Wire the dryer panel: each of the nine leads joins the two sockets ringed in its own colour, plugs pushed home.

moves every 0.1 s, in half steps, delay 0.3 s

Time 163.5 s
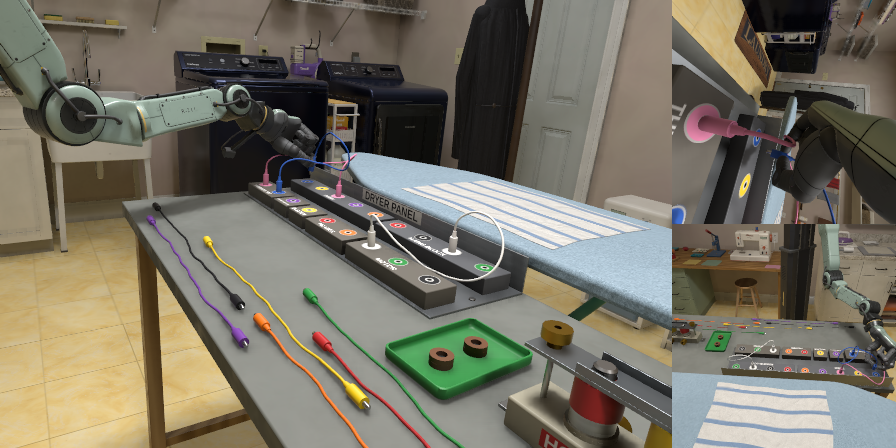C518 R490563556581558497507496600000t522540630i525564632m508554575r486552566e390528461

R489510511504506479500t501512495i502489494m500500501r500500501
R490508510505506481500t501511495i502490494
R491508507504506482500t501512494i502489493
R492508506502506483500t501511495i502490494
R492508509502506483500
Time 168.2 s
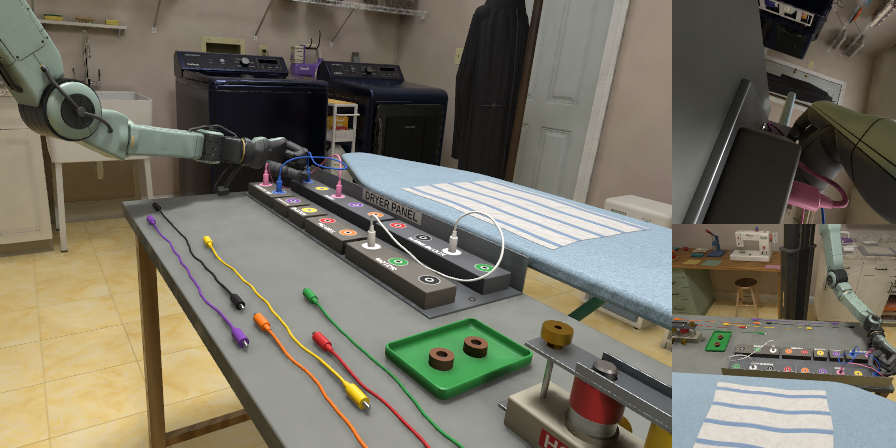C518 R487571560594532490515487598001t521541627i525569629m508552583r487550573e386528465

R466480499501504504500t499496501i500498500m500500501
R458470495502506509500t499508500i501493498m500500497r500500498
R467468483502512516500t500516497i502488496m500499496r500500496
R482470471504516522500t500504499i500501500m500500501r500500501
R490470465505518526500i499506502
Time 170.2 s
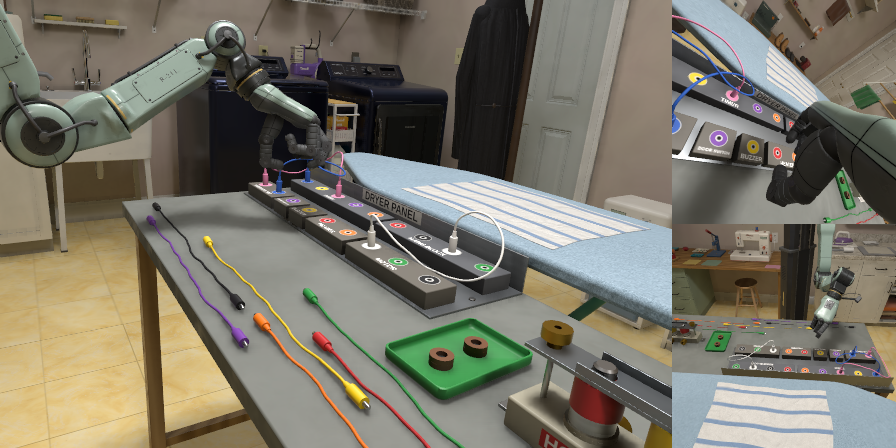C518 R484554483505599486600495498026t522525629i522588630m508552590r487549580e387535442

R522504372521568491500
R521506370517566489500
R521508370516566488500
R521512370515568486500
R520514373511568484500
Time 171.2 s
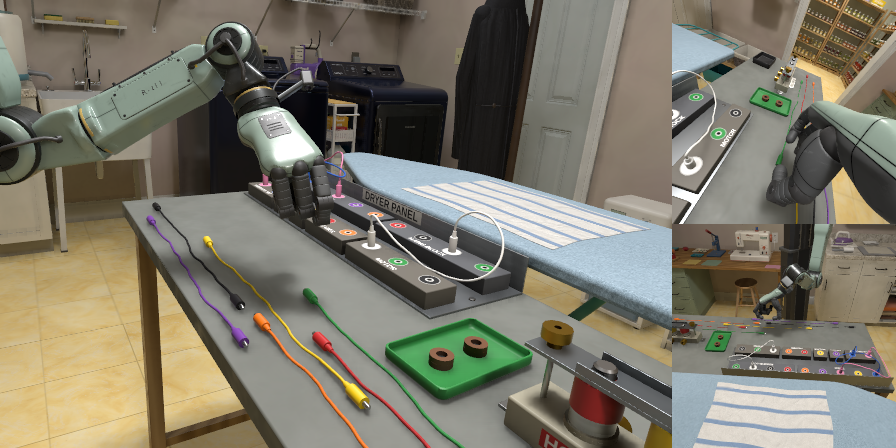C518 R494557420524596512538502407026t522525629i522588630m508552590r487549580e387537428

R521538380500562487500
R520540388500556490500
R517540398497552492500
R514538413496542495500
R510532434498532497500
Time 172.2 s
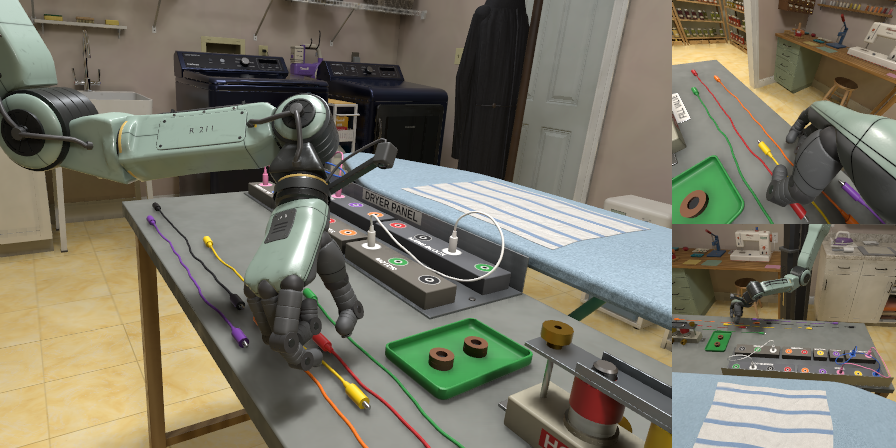C518 R503575365539591484449507414026t522525629i522588630m508552590r487549580e408528416

R500500500
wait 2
R505504496498506501500t500501500i500499500
R511510494497512502500t500504500i500496500
R517514489497520502500t500508500i501492500
R520520487495524504500t500510500i501490500
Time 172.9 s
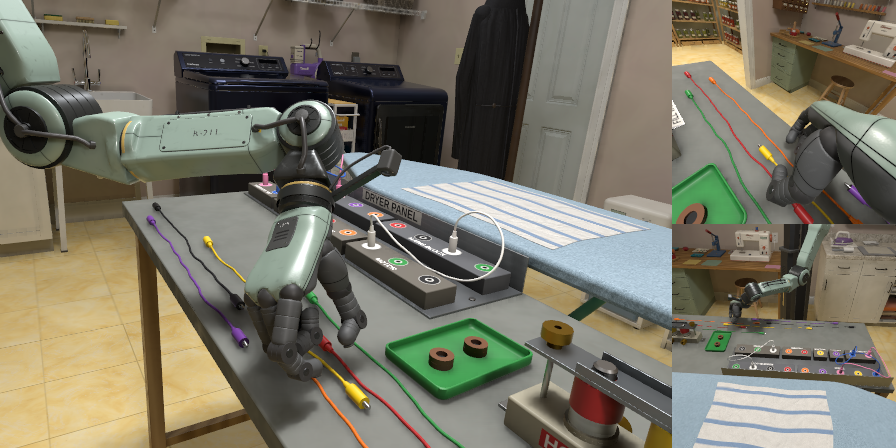C518 R504576363539590482447506416026t522525629i522588630m508552590r487549580e409527416

R519520488495524504500t500509500i501495500
R515518491495522504500t500506500i501495500
R511514491497514502500t500495499i500498499m500500499
R506510495498508501500t501503497i502489496m500500497r500500497
Rt500497500i500498500m500501500r500499500
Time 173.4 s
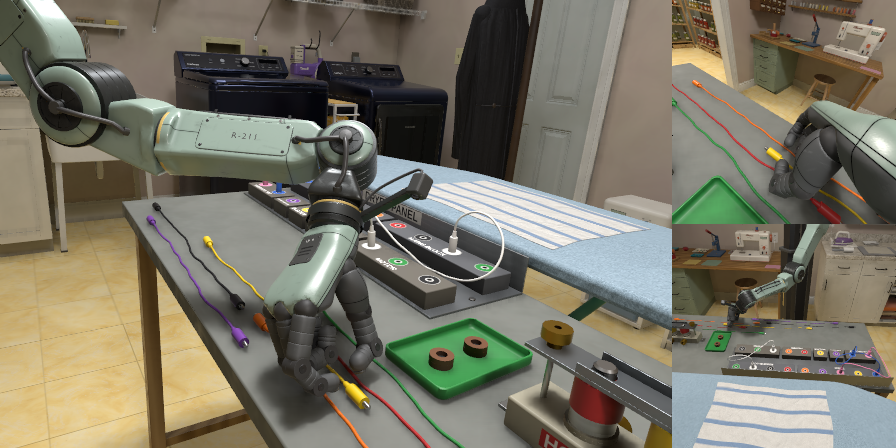C518 R508580360532590472432502427011t522535629i523578630m508552590r487549580e423518414

Rt500502501m500500501
Rt499501502
R500500500t500507497i501493497m500500499r500501499
Rt499500500i500501501m499500500r500501500
Rt500500501m500500501
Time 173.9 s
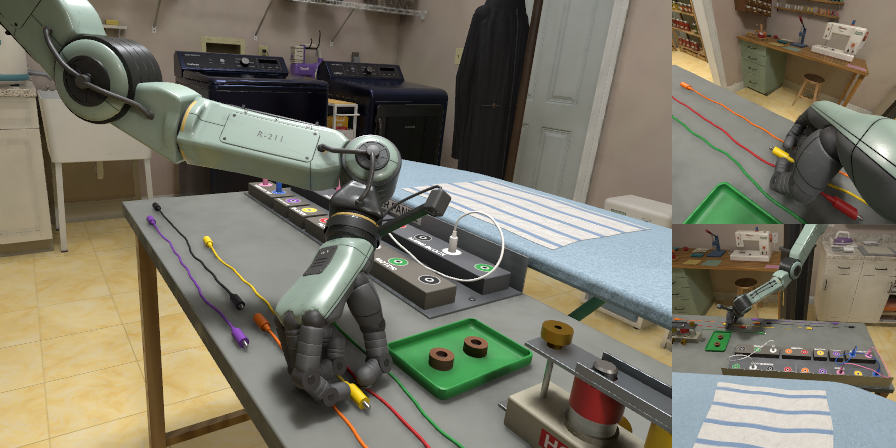C518 R509583359529590468427500432009t523535628i524573630m508553589r487548579e430512413

Rt500499502i499501502m500500501r500500501
R500504500t500504500i500496500
R500510500t500505500
R500512500t500505500i500495500
R497512500t500499500i500500501
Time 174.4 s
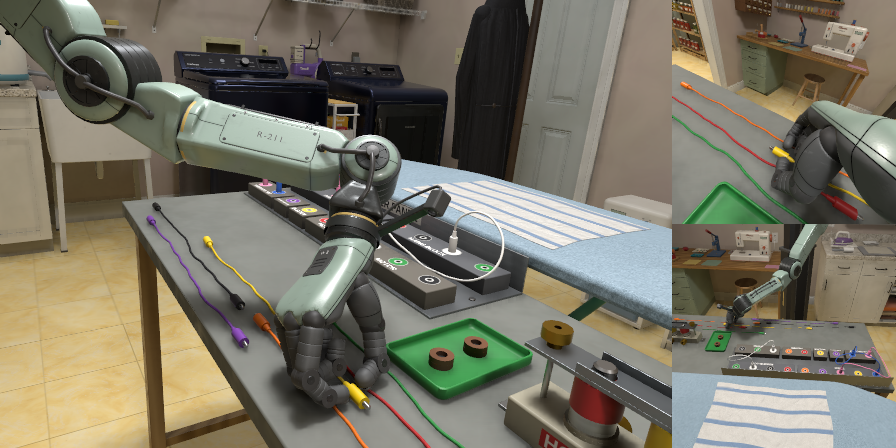C518 R509583359529590468427500432006t522538629i524574631m508552590r487549580e430512413

R496512498t501503498i501496498m500500499r500500499
Rt500503499m500500496r500500497
Ri501496498r500500496
R496510498t500504499i501496498m500500496
Rt500505499m500500496r500500497
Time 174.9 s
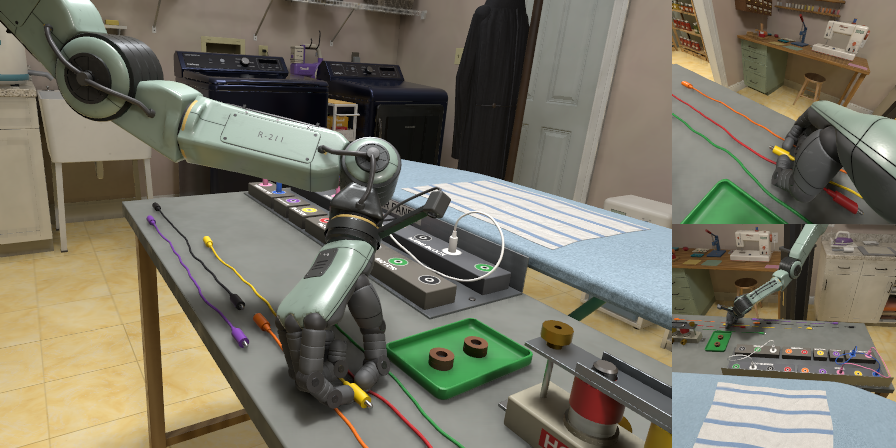C518 R510583359530590468427500432001t523541627i524569631m508552590r487549580e431511413

Ri500495498r500501497
Rt500506499m500500497r500501497
Ri501494498m500500497r500501497
Rt500507498i501494497
Rt500508498i501493497
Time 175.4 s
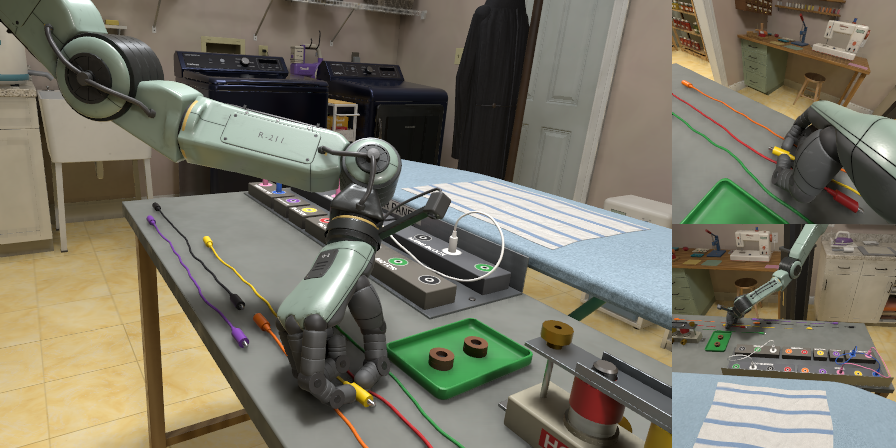C518 R510584359530590468427500432000t523542627i525568630m508553583r487549574e431511413

R496504498501498502500t500509498i501492496
R494498499502494503500t501509497
R495486509502486506500t501510496i502491495
R493474521502476506500t501511496i502490495
R492470539506464508500
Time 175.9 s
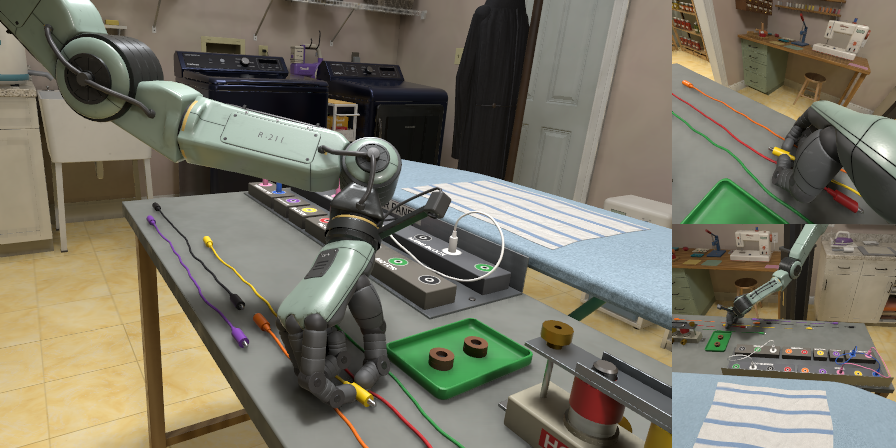C518 R510583359530590469427501431000t523542627i525567630m508553580r487550571e430511413

R489474554509456515500t502512495i502488494m500501499r500500499
R489476564509450518500t502513494i502487493
R490480579510442523500
R488484593508434529500t502514493i503486492m500500499r500501499
R488484603504430532500
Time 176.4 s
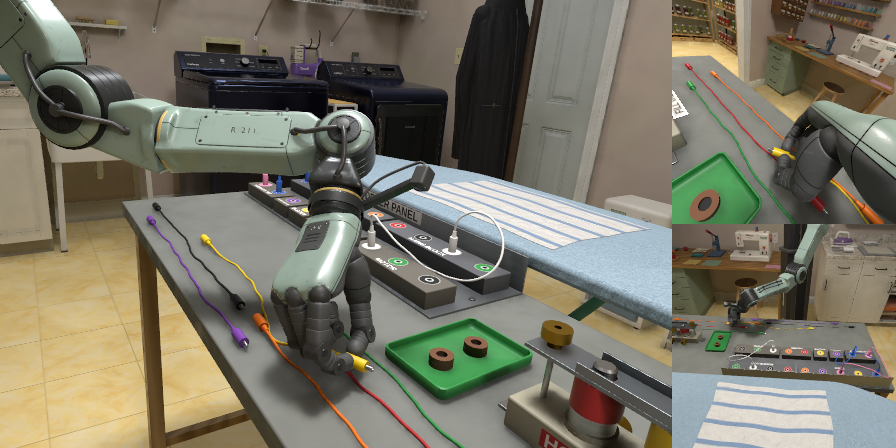C518 R508577367529594482448499415000t522543628i525568631m508553580r487550571e419521417

R487484604502430532500t502515492i503485491m500500499r500501499
R488486605497428532500
R488488605493426531500t503516492i501484490m500500499r500500499
R491486606489426529500
R489486607485428529500t503517491i501483489m500500498r500500499
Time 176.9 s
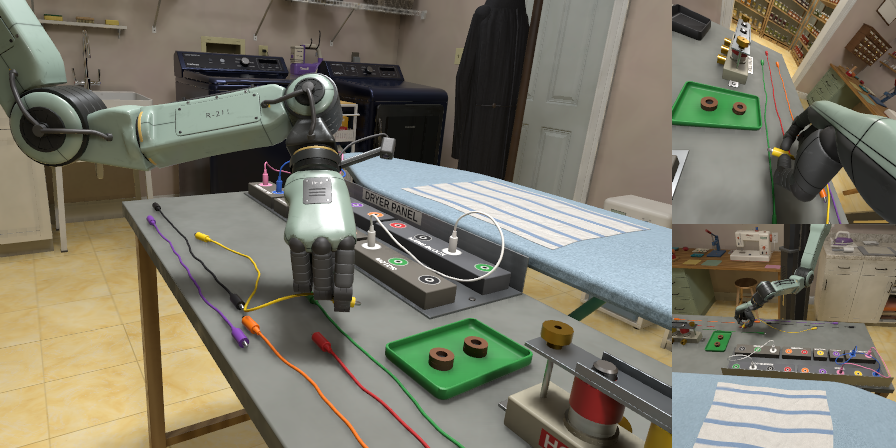C518 R504573394507600499507498400000t522543628i527567631m508553578r486551570e408528424

R489486610481428525500
R487488611479426522500
R486486609475426520500
R487486611474426515500
R486486612473426511500
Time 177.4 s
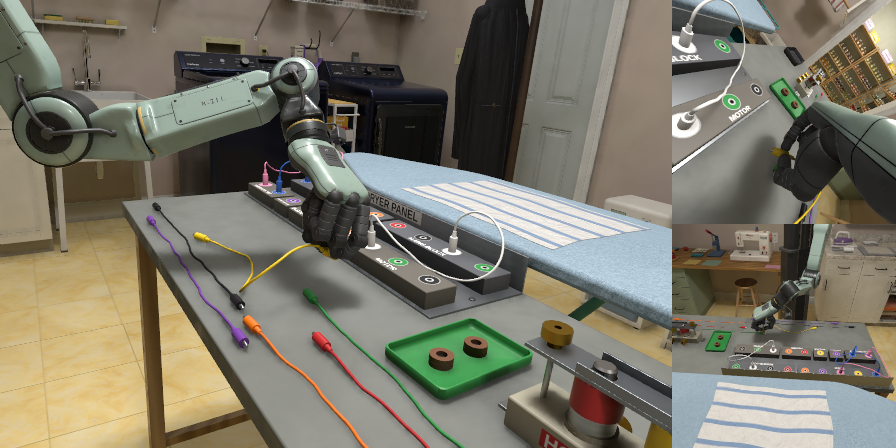C518 R500569423485597482571498429000t521543629i525567631m508553576r487551568e402531433

R485486611469426506500
R484486613468426502500
R483488615470426498500
R483490615471426492500
R484490613471428489500
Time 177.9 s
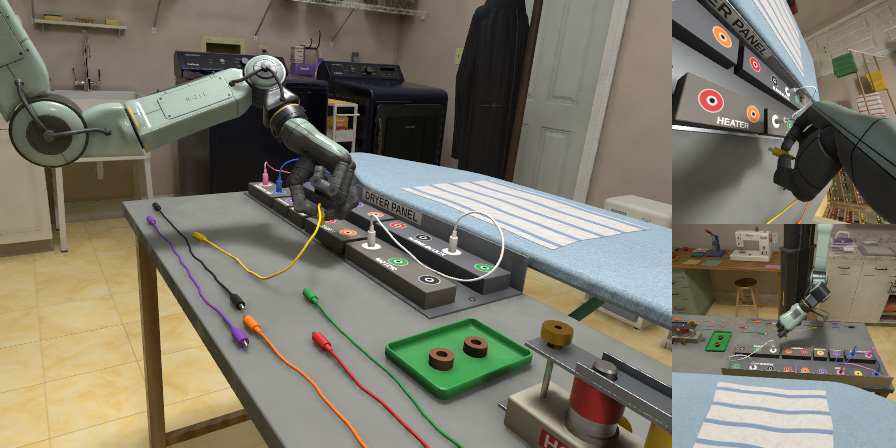C518 R497564455501584445600499500000t521543629i525568631m508553576r487551568e391534442

R484496606475432487500
R487506594481440485500
R490520571486452485500
R492530549491468489500
R497530525498482494500
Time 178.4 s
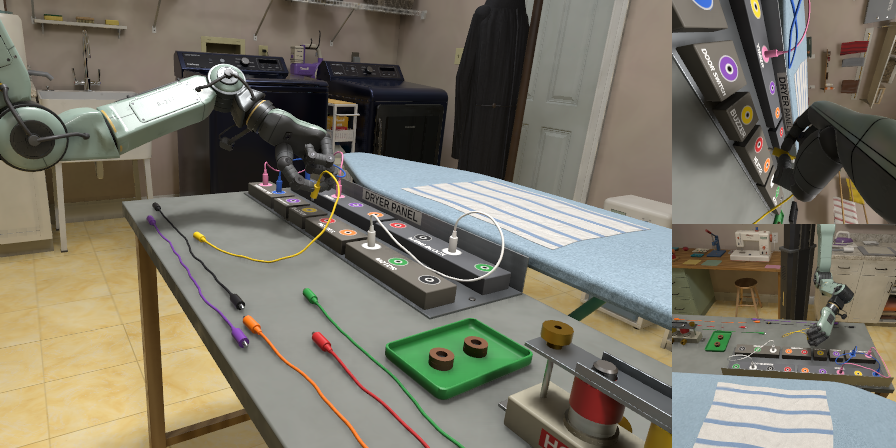C518 R494560483543566439581500558000t521543629i525568631m508553576r486551568e382536443

R501524507
R502514499t504516492i503485491m500501499r500501499
Rt503511494i502489493r500501498
Rt503508496i502492495
Rt502508496
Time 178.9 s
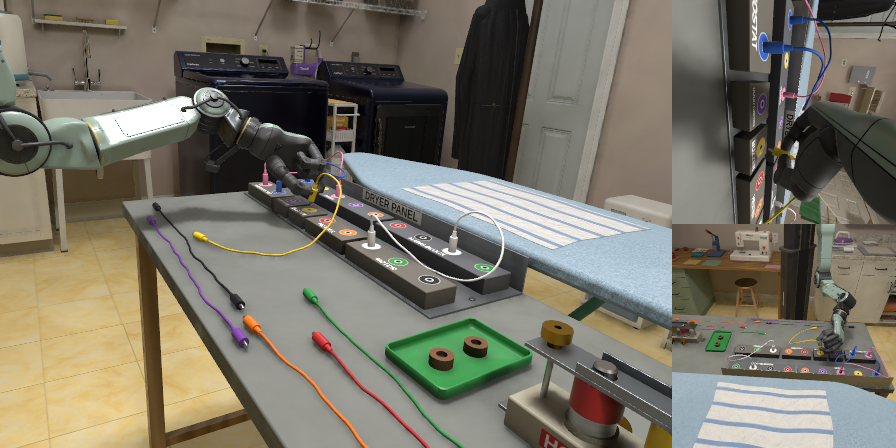C518 R493566495564557448563500578000t521543629i525567631m508553576r486551568e377537441

hold
Rr500500501
hold
hold
hold
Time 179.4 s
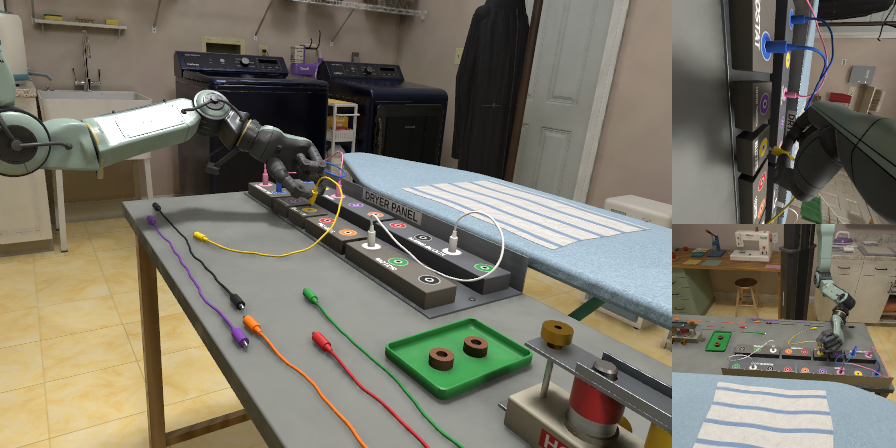C518 R494567495564558449563499578000t523543629i525568631m508554575r486552566e377537441

hold
R498500501498500497500
R496500501491500489500
R492502503484500479500
R491504505480500475500
R492504506482498476500
R494504505485498481500t501509496i501491495
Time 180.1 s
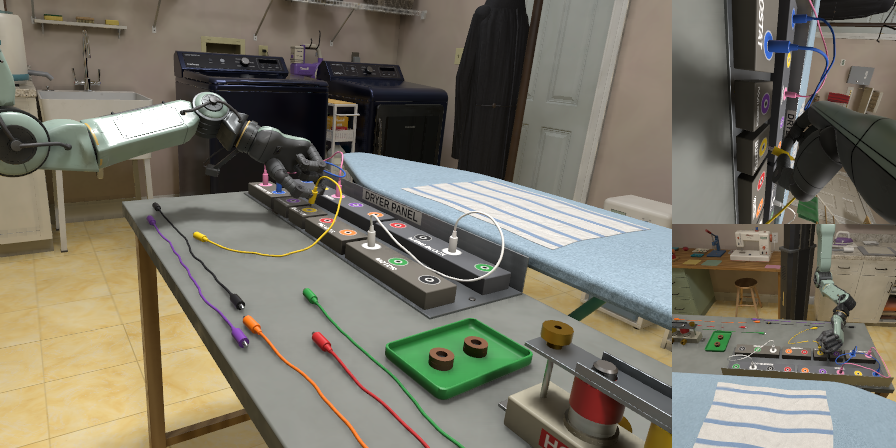C518 R493567495566554447563499578000t523543629i525568631m508554575r486552567e377537441

R494504502491500485500
R497506500
R500508500499500498500
R500508500
R500510500
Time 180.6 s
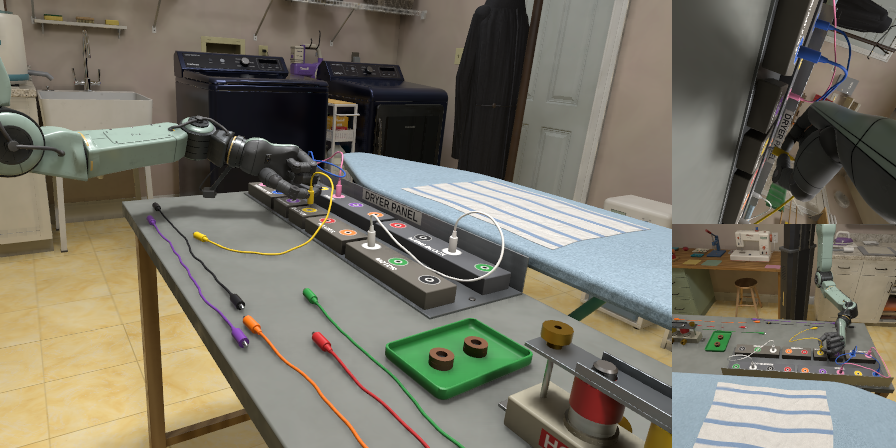C518 R492567496574532441563498578000t523543629i524568631m508554575r486552567e374538441

R498510501
R497508502
R498508501t501511495i502489494
Rt502513494i503487493
Rt503514493i503486492
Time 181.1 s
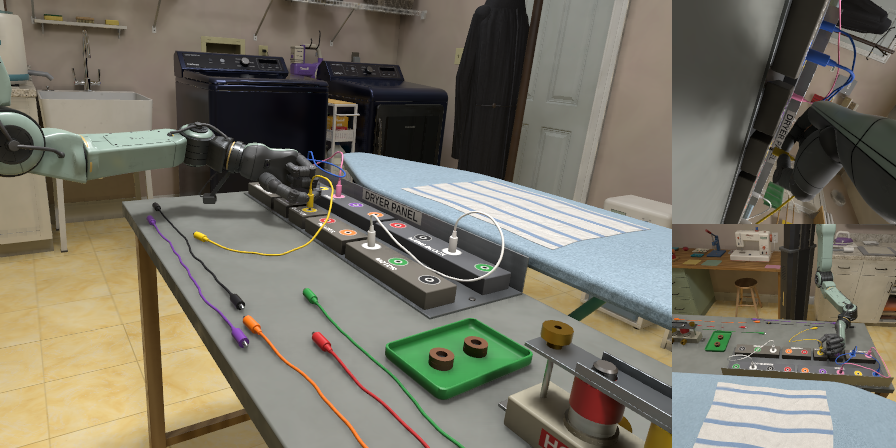C518 R492569496575531441562498578000t522543629i524568631m508554575r486552567e375538441

Rt503516492i503484490
Rt503517490i501482488
hold
R499502498
Rt504519489i503481487m500500501
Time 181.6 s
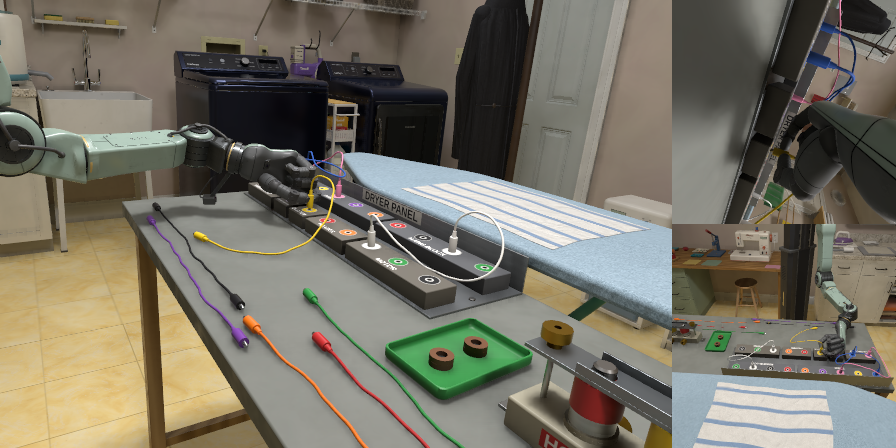C518 R492569497575531441562497578000t521544629i527568632m508554575r486552567e375538441

R499502498499500498500t506526483i505474480
R498502497500500497500t506527482i505473479
R499504498t506528482i506472479
R499506498502500499500i506473480m500500499
R499512498t506527483
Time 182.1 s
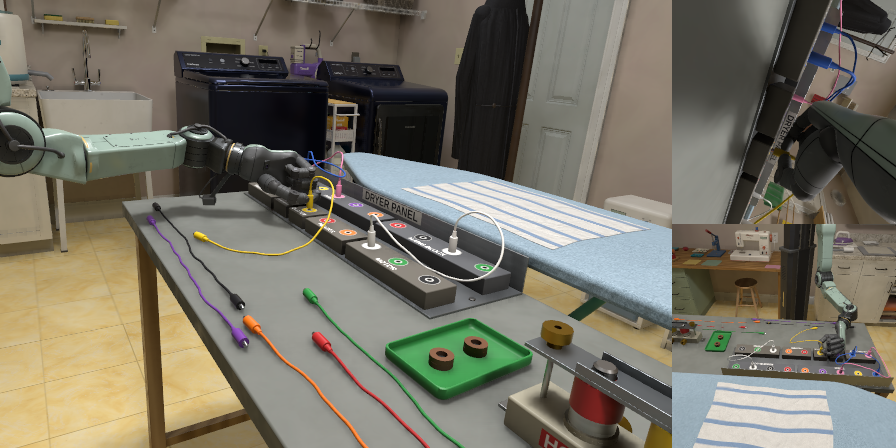C518 R491569496575530441562497578000t521544629i525568632m508554576r486552567e374538441

R500518500t506528481i506472478
R500524500
R500526500t507528481
R499528498
R499534498498500501500
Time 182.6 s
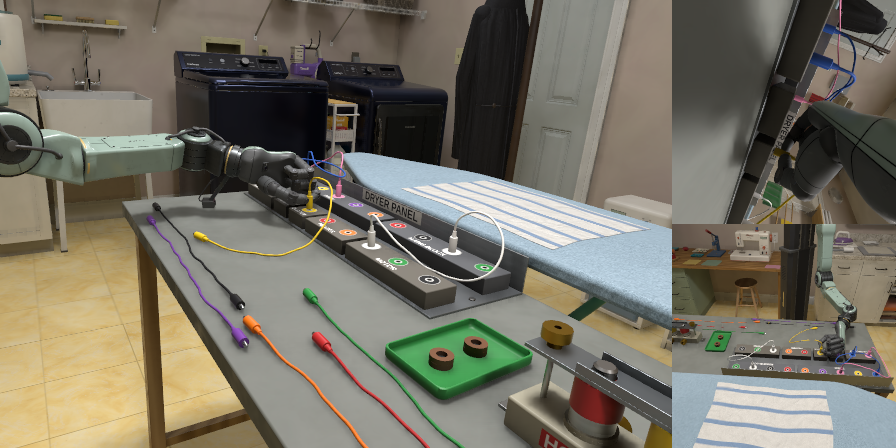C518 R491570497575530442562495578000t521544629i525568632m508554575r486552567e375538441

hold
hold
R500516500
R500502500
R500496500
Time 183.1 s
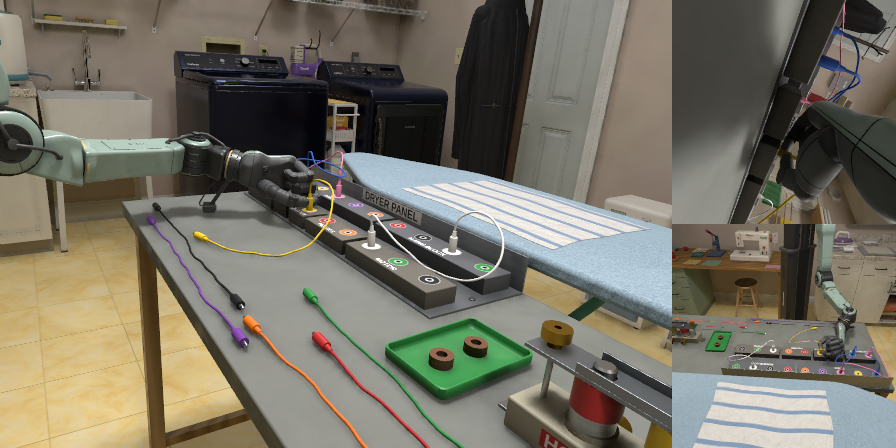C518 R491571496576529441562494578000t518545628i524568632m508554575r486552567e375538441

R498494501
R497494500
hold
hold
R498500501t505522487i504478485
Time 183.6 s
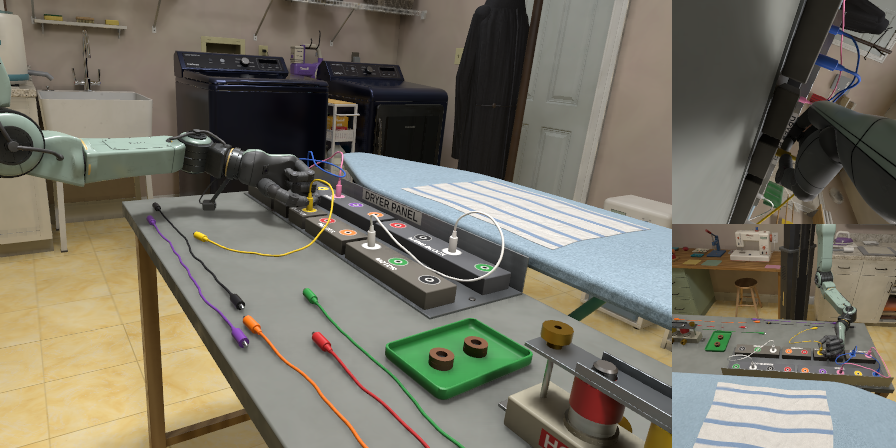C518 R491571496575530441562496578000t520544628i525568632m508554575r486552567e374538441

R498504501t501508497i501492496
Rt500499500i500500501
Ri500501500
Rt501499500
R499502498t501499500i500501499
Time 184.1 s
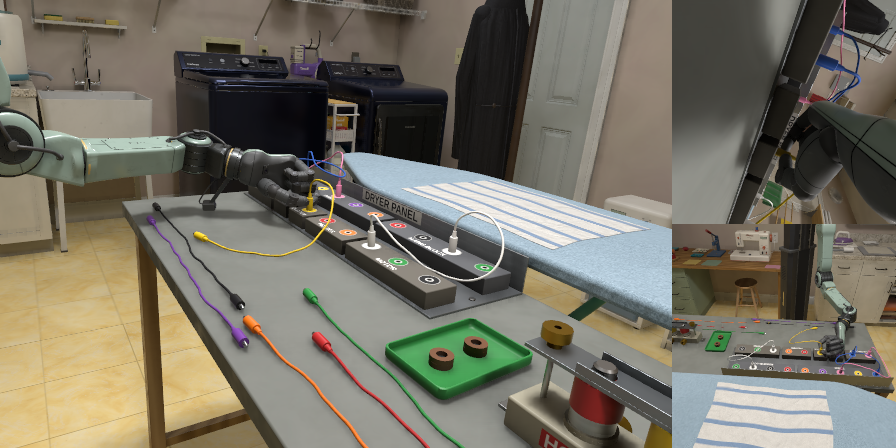C518 R491571496575529441562496578000t519544629i525568632m508554575r486552567e374538441

R492496503t501497500i500503500
R481490512t501493500i499508499m500499504r500498503
R464480525502500503500t501491500i499510498m500498508r500497507
R451472528506500508500t501489500i498510498m500499510r500497508
R451476505515500519500t501489500i498509499m500499509r500498507
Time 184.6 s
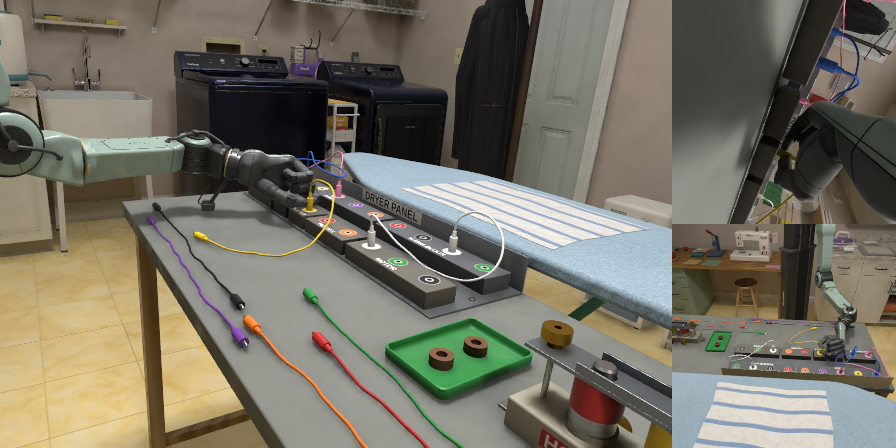C518 R490571497575530441562496578001t520542629i525570632m508554575r486552567e374538441

R458486482524500532500t501490502i499508500m500500506r500500505
R465494464529500538500t500495500r500500504
R470500455531502540500m500500502
R473504452531502540500t500500499
R475506451531500540500
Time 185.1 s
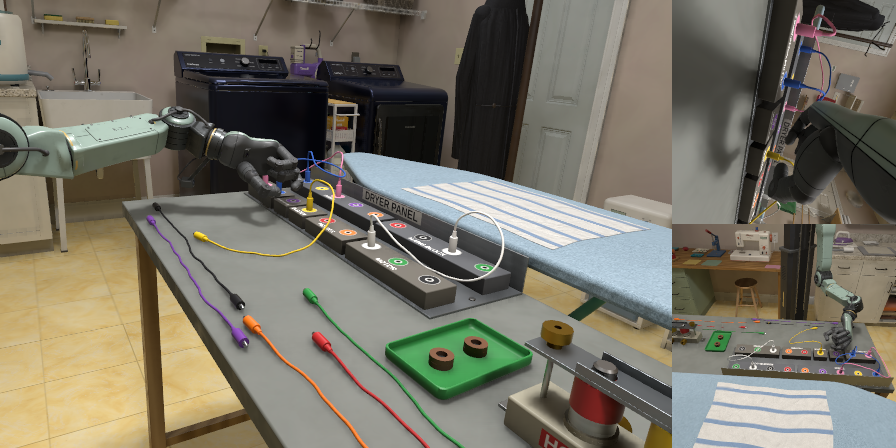C518 R479567499570546446563496578023t522527629i522585630m508552588r487548577e369539437

R474508450532500541500
R472508448533502543500
R472510448533502543500
R472512448532502541500
R471512446532502541500
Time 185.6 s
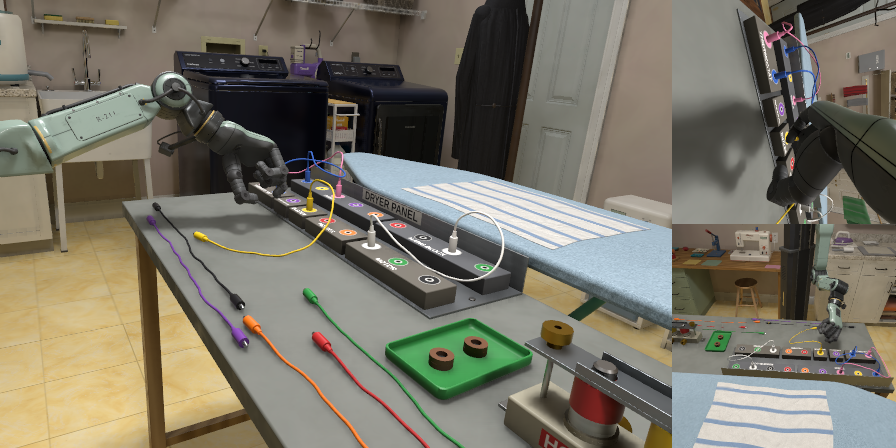C518 R469569487545582465564497577026t522525629i523588631m508552589r487548580e363540427

R472510448533502543500
R472510448533502543500
R471512446534502544500
R472512448533502543500
R476510453529502538500
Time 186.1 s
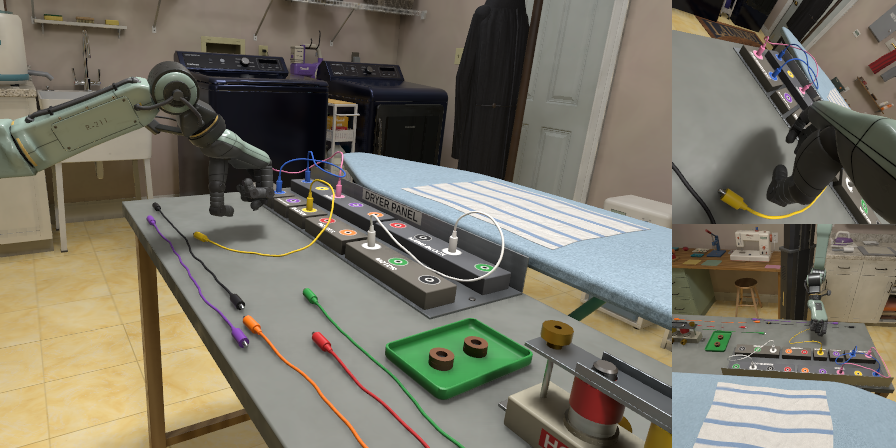C518 R460573474509599495565498576026t522525629i523588631m508552589r487548580e361540424

R481510462524500532500
R486508475514500522500
R493504485508500514500
hold
R499502498
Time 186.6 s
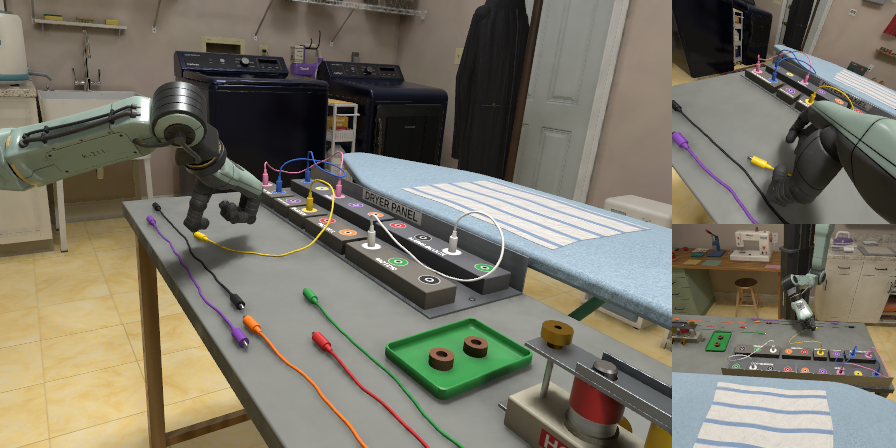C518 R451575462474594524566499575026t522525629i523588631m508552589r487548580e365540424

hold
hold
hold
R492508506500502500500t501502500i500498500
R484518515t500505500i500495500
R476532521i500495500
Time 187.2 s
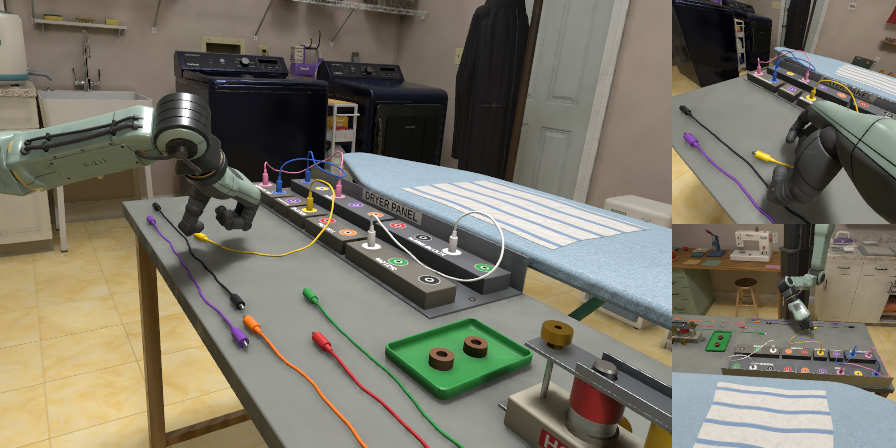C518 R450576461469591528566500575026t522525629i523588631m508552589r487548580e366540423

R476538521500502500500t500504500i500495500
R481534515i500495500
R492524506t500502500i500495500
Rt500502500i501495500
R497508500t500503500i501495500
